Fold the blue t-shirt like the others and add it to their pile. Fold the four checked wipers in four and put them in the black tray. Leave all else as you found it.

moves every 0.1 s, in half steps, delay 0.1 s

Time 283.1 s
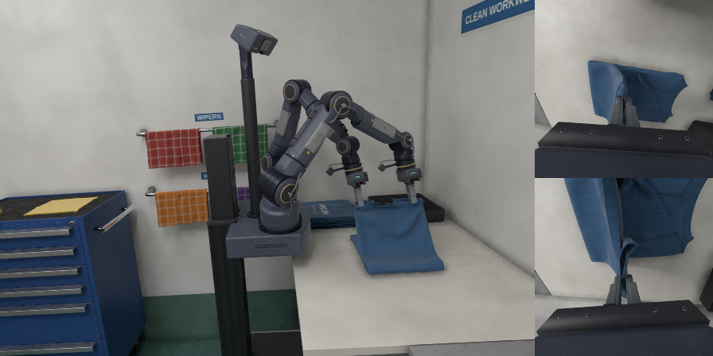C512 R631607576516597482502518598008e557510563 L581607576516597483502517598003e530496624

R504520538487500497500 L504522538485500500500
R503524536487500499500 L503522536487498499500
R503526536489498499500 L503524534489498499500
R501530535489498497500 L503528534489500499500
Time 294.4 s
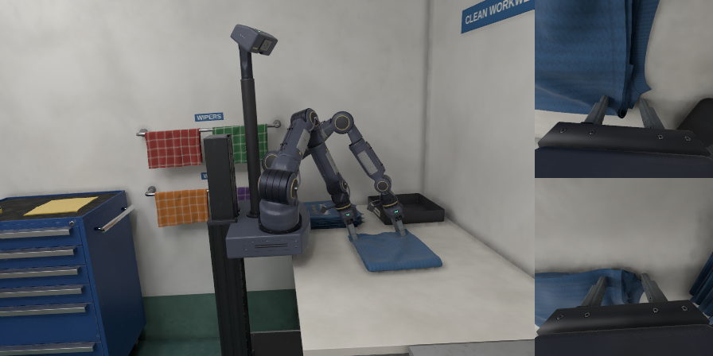C512 R583654614527596490502509600062e535527609 L634654615530595491502509600055e577531634

R500502498 L500502498
R500504498
R500504498502500500492 L500504498500498500495
R499502496 L499504496
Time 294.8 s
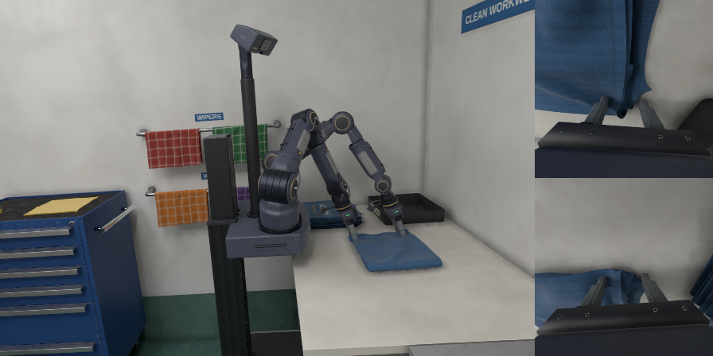C512 R583654614528596491502509600062e535527609 L635654615530595490502509600055e577532634

R498504492500500500490 L499504494502500500488
R500504492500500500493 L498502492
R500504492502500500490 L499504494502500500490
R498504492 L499504496
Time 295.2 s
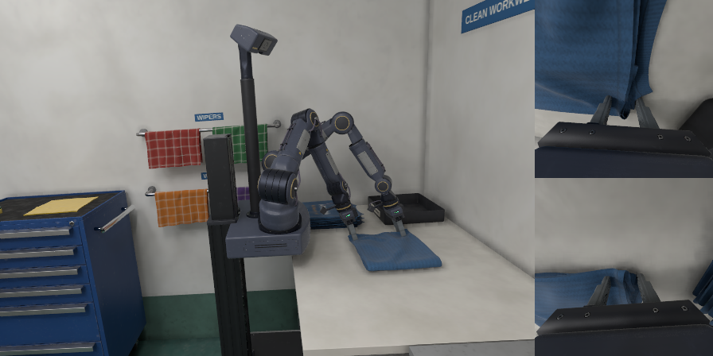C512 R583654613528596490502510600042e535527609 L635654614531595490502509600037e577532633

R498504492502500500490 L497504497500500500493
R498504490 L499506494
R499504494500500500494 L497506495502500501494
R498504492 L496504493
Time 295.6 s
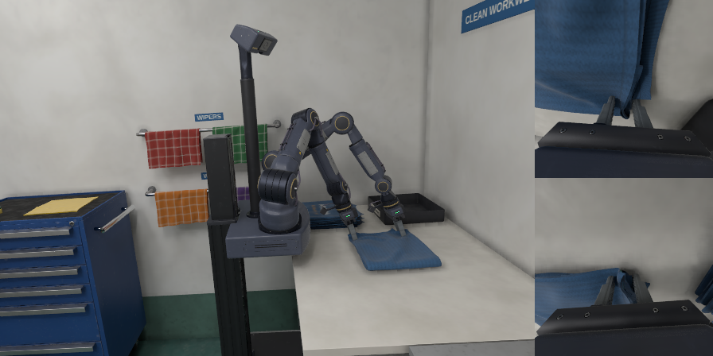C512 R583654611528596490502509600027e536526609 L635654613531595490502510599026e577532633

R498504492502500501493 L497506495502500500493
R498504490 L496506493
R498504490500500500491 L496506493500500502493
R498504490 L496506493500500502500
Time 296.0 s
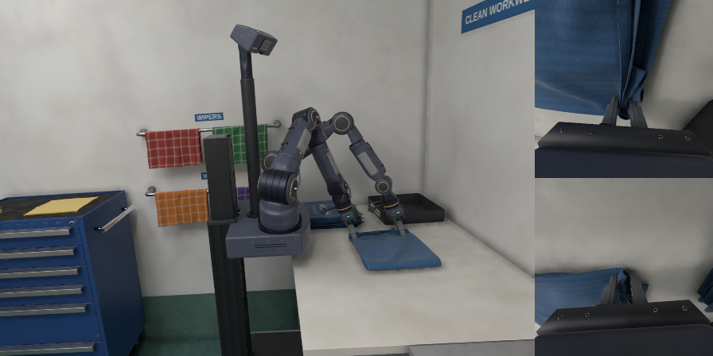C512 R583653610527596491502509600015e536526608 L635653611531595490502510600013e577532631

R498506490500500500492 L497506495502500500495
R499506488 L496506493
R498506490500500500495 L498506490500500502495
R497506488500500500495 L498504490500500502495
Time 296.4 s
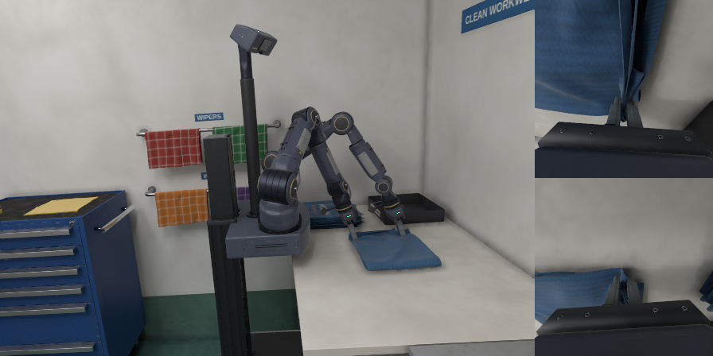C512 R583653609528596491502509600009e536525608 L635653611531595491502509600006e576532630

R497506488 L496506493500500500500
hold
R497506495
L497504497
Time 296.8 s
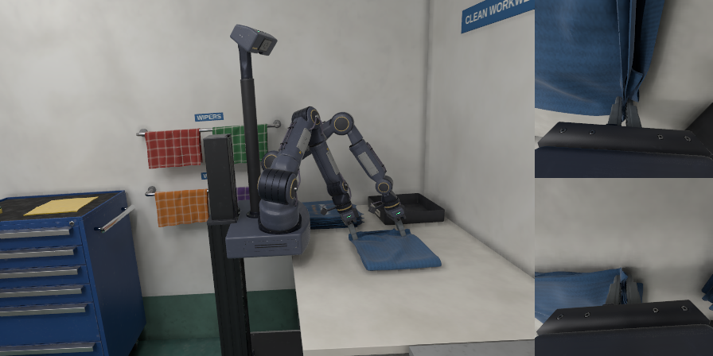C512 R583653608528595491502509600008e536525607 L635653610531595491502509600006e576532629

R497504495
hold
hold
L497506497
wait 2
R497486497 L496482491500500502500
R497464497 L497458486
R497452497 L498446484500500502500
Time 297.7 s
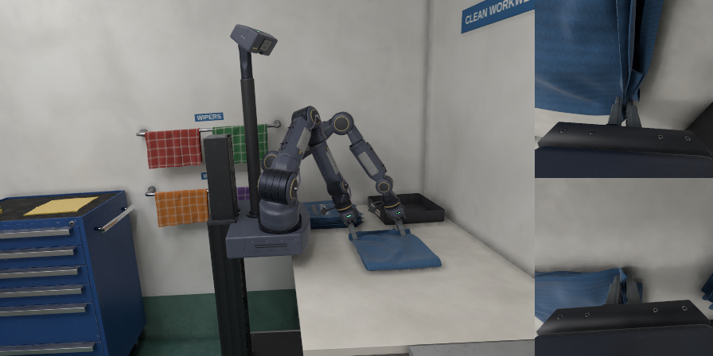C512 R583650608528596491502509600008e535522605 L634651609530595491502509600006e574529629

R497450497 L497444486501502504500
R498448499 L498442486
R500446498502500500500 L498442484
R499448494 L498444484502500500500
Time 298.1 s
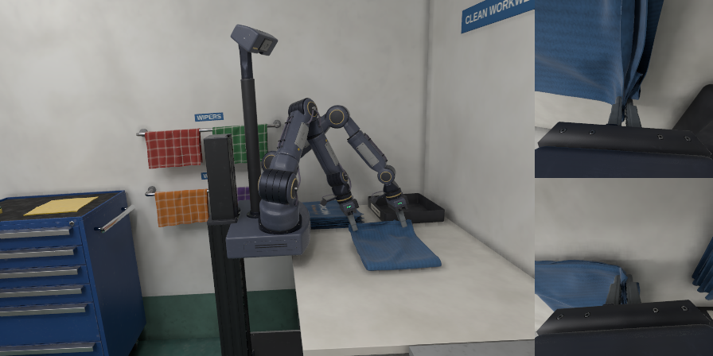C512 R583640607528596491502509600008e531513599 L634639606529595491502509600006e569522629

R499448488502500500500 L498444484504500499500
R498448486504500499500 L498444484504500499500
R498446484 L498446484
R497446482502500500500 L498446484502500501500
